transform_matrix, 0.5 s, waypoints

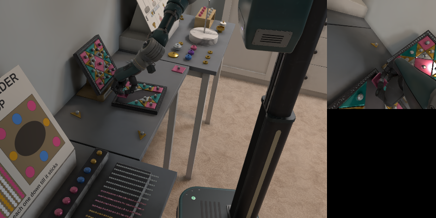R 488 -111 840, 5 2 -100, 98 21 5, 2, tips 18 34 106, 18 57 108, 6 45 65, -11 42 57, -22 41 53. Base. Camera 333 1042 1640, -1 -80 -60, -100 -5 8
matrix: -0.209 0.977 0.050 0.488 0.978 0.208 0.019 -0.111 0.008 0.053 -0.999 0.840; gripper: 0.002; thumb: 0.018 0.034 0.106; index: 0.018 0.057 0.108; middle: 0.006 0.045 0.065; ring: -0.011 0.042 0.057; little: -0.022 0.041 0.053
base: 0.000 0.000 0.000

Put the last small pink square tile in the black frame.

matrix: -0.210 0.977 0.048 0.490 0.978 0.209 0.018 -0.111 0.008 0.050 -0.999 0.830; gripper: 0.000; thumb: 0.018 0.037 0.104; index: 0.019 0.052 0.106; ring: -0.010 0.042 0.058; little: -0.021 0.040 0.053
base: 0.000 0.001 0.000
